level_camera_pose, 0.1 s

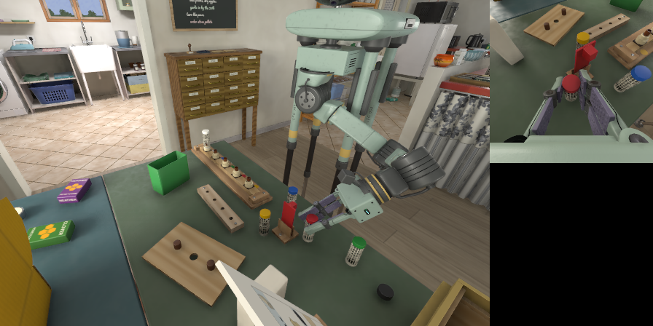R 163 408 387, -77 64 0, 0 0 100, 25. Camera 472, 1 53 85, 100 -1 0
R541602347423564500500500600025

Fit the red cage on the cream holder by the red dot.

R540594347423564500500500600019
